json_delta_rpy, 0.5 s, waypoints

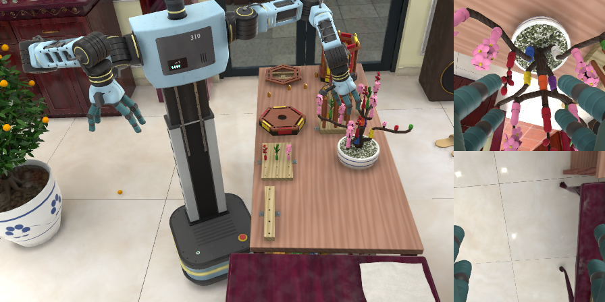R 454 -286 570, 0 0 -100, 47 88 0, 112, tips 19 -66 131, 19 66 131, -19 66 131, -19 -66 131. L 345 524 317, 2 30 -95, -100 2 -1, 49, tips 18 33 131, 19 -32 131, -19 -33 131, -19 33 131. Base. Camera 1421 -239 1197, -74 19 -64, 33 94 -9

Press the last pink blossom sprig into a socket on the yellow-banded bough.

{"right": {"position": {"x": 0.3, "y": -0.1, "z": -0.1}, "ring": {"ring_x": 0.0, "ring_y": 0.1, "ring_z": 0.0}}, "left": {"position": {"x": -100.9, "y": -138.7, "z": -115.9}, "rotation": {"roll": -0.5, "pitch": 0.7, "yaw": -3.0}, "thumb": {"thumb_x": 0.0, "thumb_y": 0.2, "thumb_z": 0.0}, "index": {"index_x": 0.0, "index_y": -0.3, "index_z": 0.0}, "middle": {"middle_x": 0.0, "middle_y": 0.2, "middle_z": -0.2}, "ring": {"ring_x": 0.0, "ring_y": 0.1, "ring_z": -0.1}}, "base": {"forward": -0.1, "left": 0.0, "turn_left": 0.0}}
